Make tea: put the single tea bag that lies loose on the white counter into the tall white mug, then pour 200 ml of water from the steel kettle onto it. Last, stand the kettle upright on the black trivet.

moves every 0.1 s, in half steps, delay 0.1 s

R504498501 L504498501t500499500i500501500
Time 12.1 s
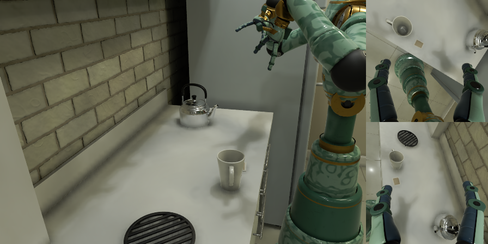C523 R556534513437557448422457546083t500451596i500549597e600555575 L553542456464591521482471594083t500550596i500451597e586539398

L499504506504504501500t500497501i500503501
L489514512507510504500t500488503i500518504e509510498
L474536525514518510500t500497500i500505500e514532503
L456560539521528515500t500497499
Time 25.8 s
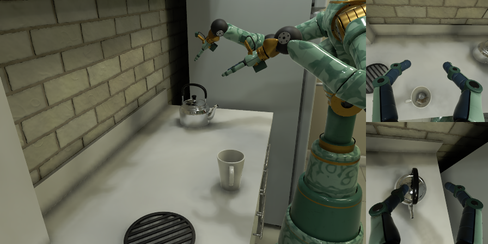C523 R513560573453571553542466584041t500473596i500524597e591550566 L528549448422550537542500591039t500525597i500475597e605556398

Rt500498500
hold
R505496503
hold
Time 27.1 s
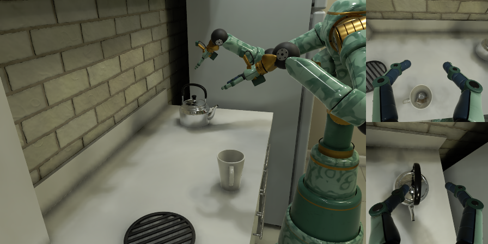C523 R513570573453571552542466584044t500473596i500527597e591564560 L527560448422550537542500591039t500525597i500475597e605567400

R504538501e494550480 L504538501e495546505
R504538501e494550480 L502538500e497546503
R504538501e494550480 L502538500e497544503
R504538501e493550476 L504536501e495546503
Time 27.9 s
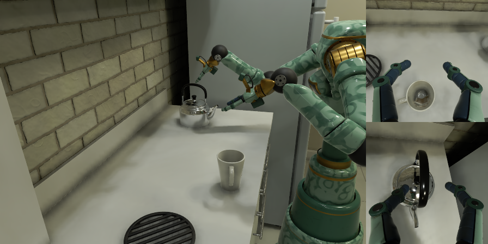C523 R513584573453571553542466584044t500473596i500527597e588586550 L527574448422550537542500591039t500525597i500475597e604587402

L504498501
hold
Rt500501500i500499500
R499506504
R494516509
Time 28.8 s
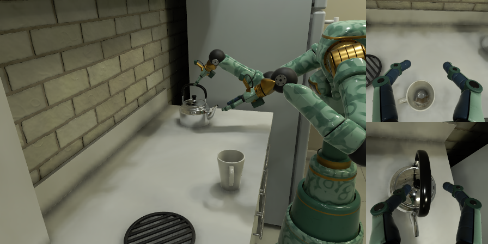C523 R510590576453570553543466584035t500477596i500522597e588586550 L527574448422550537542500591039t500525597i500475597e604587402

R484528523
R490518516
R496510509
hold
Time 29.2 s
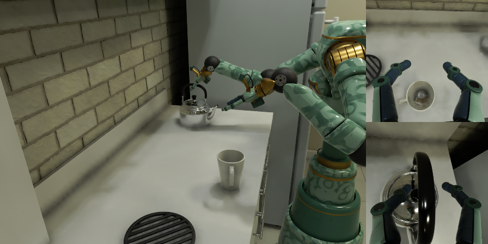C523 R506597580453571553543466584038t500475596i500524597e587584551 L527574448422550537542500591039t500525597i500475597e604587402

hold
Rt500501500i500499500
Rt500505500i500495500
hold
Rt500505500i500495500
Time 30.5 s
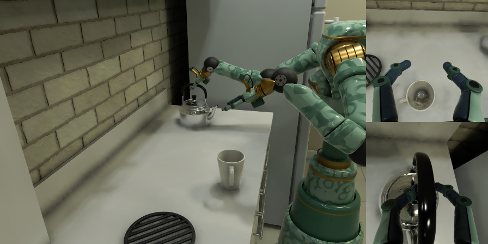C523 R506598581453570553543466584012t500489596i500512597e587583551 L527574448422550537542500591039t500525597i500475597e604587402

Rt500505500i500495500
Rt500505500i500495500
Rt500505500i500495500
Rt500504500i500495500
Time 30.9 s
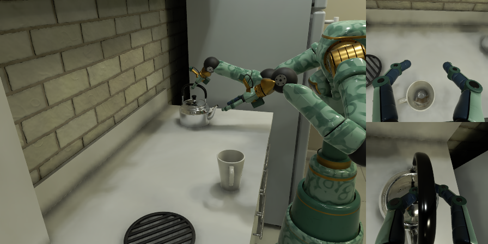C523 R506598581453570553543466584001t500495596i500507597e587583551 L527574448422550537542500591039t500525597i500475597e604587402

Rt500501499i500498499
R504496501t500510495i500485492
R504492501t500519487i500473479
R506486501t500520487i500472479
R508478500t500512494i500482490
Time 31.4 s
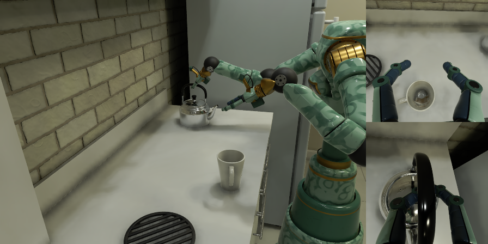C523 R506597581453570553543466584000t500498596i500504596e587583551 L527574448422550537542500591039t500525597i500475597e604587402

R513468499t500503498i500496498
R515460495t500510494i500488493
R515464495t500521485i500475479
R514468495t500529475i500468464
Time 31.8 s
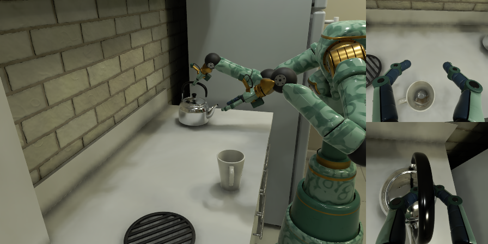C523 R507593580453571553543466584000t500495597i500503596e587584551 L527574449422550537542500591039t500525597i500475597e604587402

R509478496i500468465
Rt500528476i500469466
Ri500469467
hold
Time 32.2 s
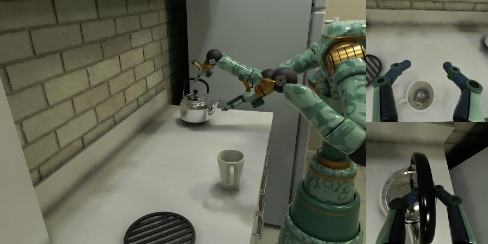C523 R508589580453570553543466584000t500496596i500501594e587584551 L527574448422550537542500591039t500525597i500475597e604587402

hold
R504492499
R505492497498498500500
R504490493498494500500
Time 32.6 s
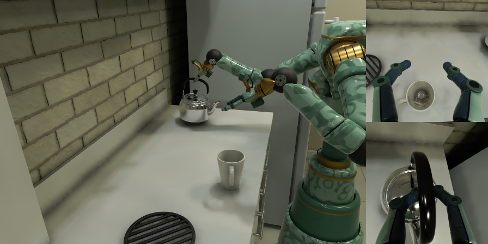C523 R508589580453570553543466584000t500496596i500501594e587584551 L527574449422550537542500591039t500525597i500475597e604587402

R503490488500492500500i500469468
R502490484500488500500
R501490480500484500500
R500488475500480500500
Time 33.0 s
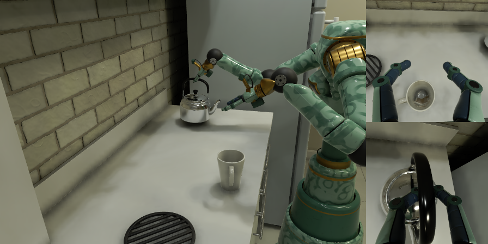C523 R508589577450571550538466586000t500496596i500501595e587584551 L527574448422550537542500591039t500525597i500475597e604587402

R499488471500478500500i500469467
R498488467498474501500
R498488465498472501500
R498488465500474500500
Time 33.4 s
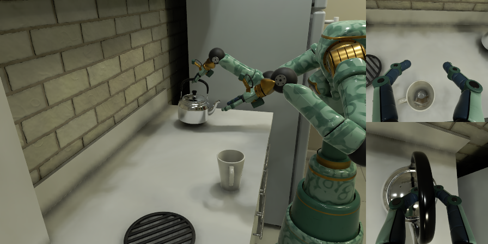C523 R507588571442571541523466591000t500496596i500501595e588586550 L527574448422550537542500591039t500525597i500475597e604587402

R498488465500474500500
R500488465498472500500
R502490466498472500500
R503492464500474500500
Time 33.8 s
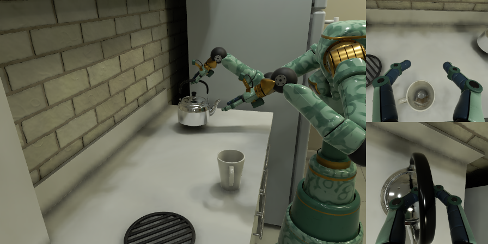C523 R505586563435571528504466594000t500496596i500501595e589587548 L527574448422550537542500591039t500525597i500475597e604587402

R503492464500474500500e503502503
R504492464500472500500
R504494464500472500500
R505494462498472500500
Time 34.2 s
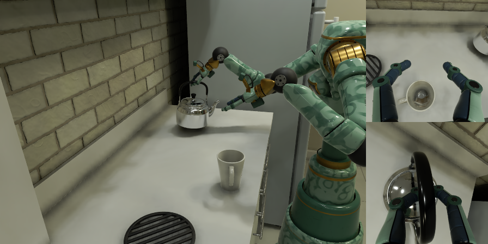C523 R505586555431571515485466593000t500496596i500501595e589588549 L527574448422550537542500591039t500525597i500475597e604587402

R505494462498472500500
R504494464500474500500
R504496466500474500500
R504500466500474502500
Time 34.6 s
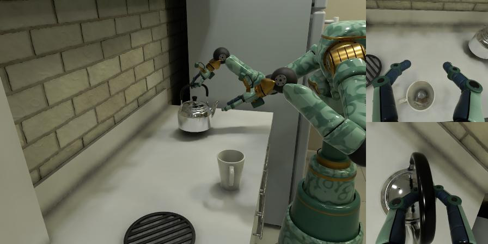C523 R505587546429571500466466588000t500496596i500501595e590589547 L527574448422550537542500591039t500525597i500475597e604587402

R504504466500474502500
R506506466498474500500
R506508466499474498500
R504510466500476500500
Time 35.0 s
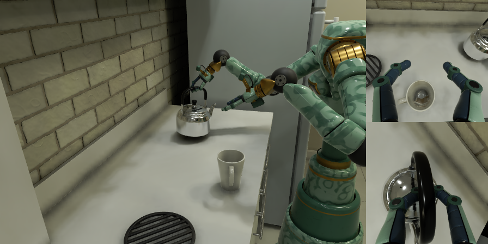C523 R505589538430570486449466579000t500496596i500501595e590590546 L527574448422550537542500591039t500525597i500475597e604587402

R504512466500476500500
R507516473500478500500
R504520482500484500500
R504518491500492500500
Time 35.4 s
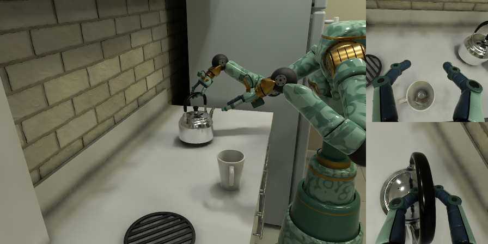C523 R505593530434571474436466569000t500496596i500501595e590590545 L527574448422550537542500591039t500525597i500475597e604587402

R505510497500496500500
R504510501t500524481i500473474
R503508503t500507494i500490492
Rt500486500i500515502
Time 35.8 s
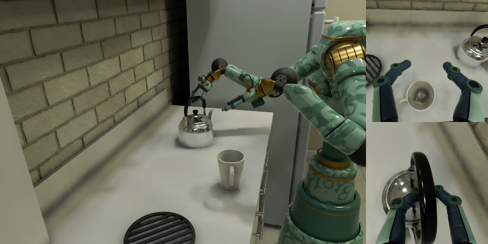C523 R505596529435570471433466566000t500496596i500501595e591591544 L527574448422550537542500591039t500525597i500475597e604587402

Rt500480500i500523502
hold
hold
hold
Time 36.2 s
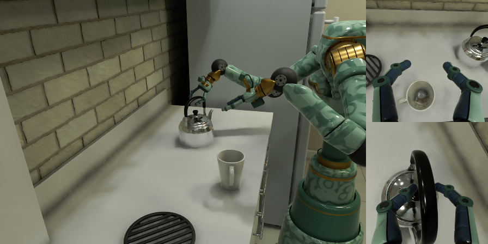C523 R505597529435571471433466566026t500480596i500517596e591591545 L527574448422550537542500591039t500525597i500475597e604587402

hold
hold
R506496501t500499500i500502500 L501498502502500500500
R511490505t500496500i500504500 L487502509506504499500
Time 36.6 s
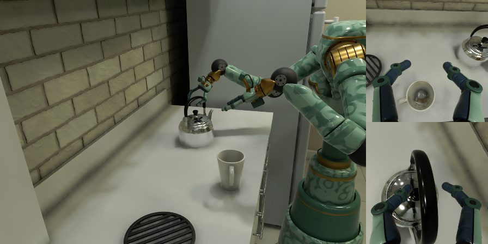C523 R505597529435571471433466566036t500476596i500523596e591591544 L527574448422550537542500591039t500525597i500475597e604587402

R520480509 L469508517515508497500t500501500i500498500
R535462517 L441518533528516496500
R545444525500502500500 L422528549538522495500t500502500i500498500
R542426541500508500500 L420532569545524494500e433514538
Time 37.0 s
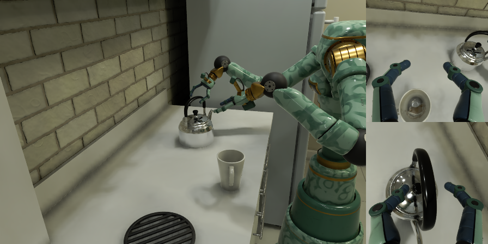C523 R509593531435571471433466566043t500473596i500527596e592593546 L520576453425547548548489587041t500526597i500474597e599586403

R530412555500514500500 L430532586547526493500t500502500i500498500e432532562
R514404571500520500500 L456532605547526493500
R504404585500526500500 L484530619543524494500t500502500i500498500
R510424603500530500500 L511526626534520496500
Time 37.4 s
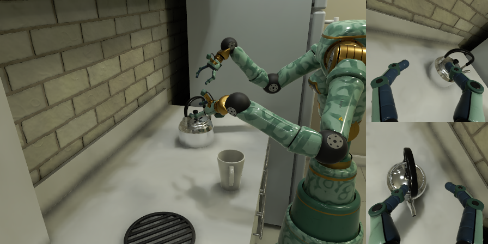C523 R515575542433571478440466572044t500472596i500527596e590587552 L505584471439529574562459567044t500528597i500473597e585592414

R520450616500532502500 L531520627528516496500
R529480620500534502500 L544518624525514498500i500499500
R533502613500530500500 L547518620523512497500t500501500e508544578
R528512583500522500500 L541522611521512497500e508538580
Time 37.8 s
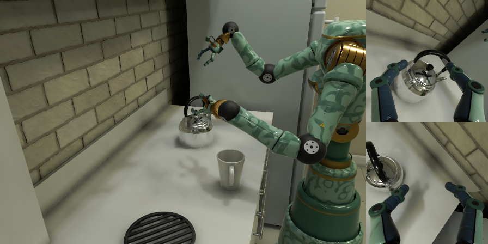C523 R517564567429570494459466585044t500472596i500527596e590581562 L509589498450512586568443547046t500529597i500472597e583602430

R518510552500514500500 L530524598519510496500
R511504523500508500500 L517522568513508497500
L506518536506504499500
R502500499 L501510513
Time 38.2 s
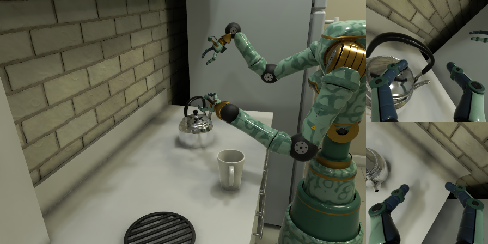C523 R521566580429571502469466589044t500472596i500527596e593582567 L516594519457501590569436534048t500530597i500471597e584608445

hold
hold
hold
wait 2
R501498496 L501498496
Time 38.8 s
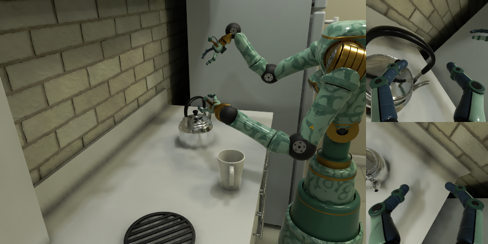C523 R521566580429571503470466589044t500472596i500527596e593582567 L515595521457500591570436533048t500530597i500471597e584609446

hold
hold
hold
L498498510500502500500
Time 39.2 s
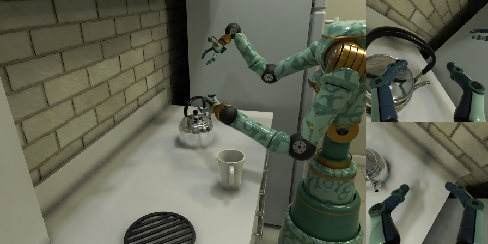C523 R521566579429571503470466589044t500472596i500527596e593582567 L515595521457500591570436533048t500530597i500471597e584609446

L492496523502504500500
L488496534500504500500
L485498544500504500500
L483500545
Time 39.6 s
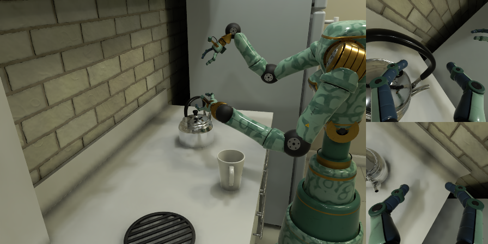C523 R521566579429571503470466589044t500472596i500527596e593582567 L513595526460500592570436531048t500530597i500471597e582608450

L483498543
L486498542
L486498540t500496500i500505500
L489498530
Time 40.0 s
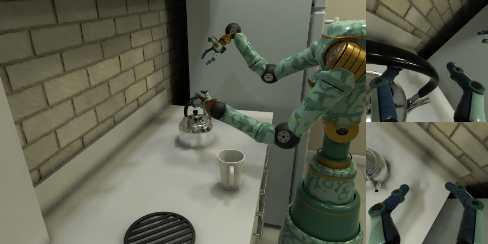C523 R521566580429571503470466589044t500472596i500527596e593582567 L509595536460500592571436530048t500530597i500471597e577605459

L493496519
L498496508500500502500t500495500i500505500
L501498502499500504500t500495500i500505500
L502498499496500507500t500495500i500505500
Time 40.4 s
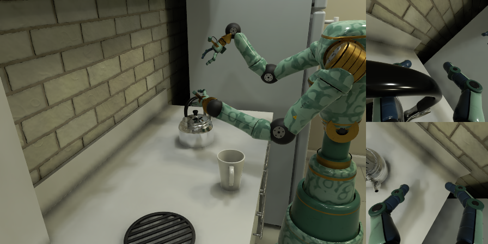C523 R521566580429571503470466589044t500472596i500527596e593582567 L507595540461500592571437530037t500524597i500477597e575603463

L502498499495500513500t500494500i500505500
L502498499494500517500t500494500i500505500
L504498499491500519500t500494500i500505500
L504498499491500519500t500494500i500505500
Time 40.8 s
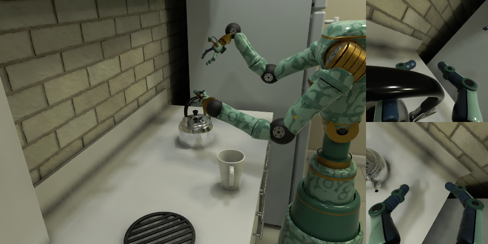C523 R521566580429571502470466589044t500472596i500527596e593582567 L507595540461500592577445533024t500517597i500482597e575603463

L504496499491500520500t500494500i500506500
L504496501491500520500t500494500i500506500
L502496500491500519500t500494500i500506500
L502494499491500519500t500494500i500506500
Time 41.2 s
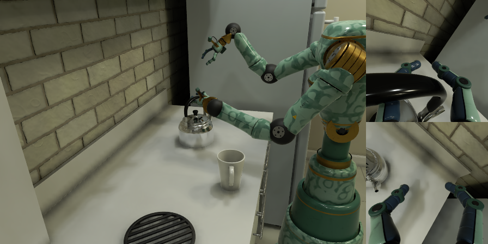C523 R521566580429571502470466589044t500472596i500527596e593582567 L507595540461500592584460536011t500510597i500488597e575603463

L502488499489500520500t500494500i500506500
L498482500485500519500t500494500i500506500
L496474501481500518500i500506499
L498468501479500518500t500496498i500506497
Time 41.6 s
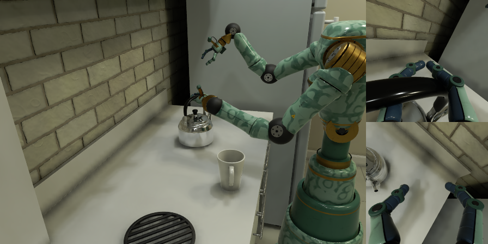C523 R521566580429571502469466589044t500472596i500527596e593582567 L506593540460503592589475539000t500504597i500493598e573602462

L498466500480500516500t500485491i500521487
L500464498480500516500t500476481i500532472
L502466499480500514500t500473476i500535463e485484505
L503474497483500510500i500534464e488488505
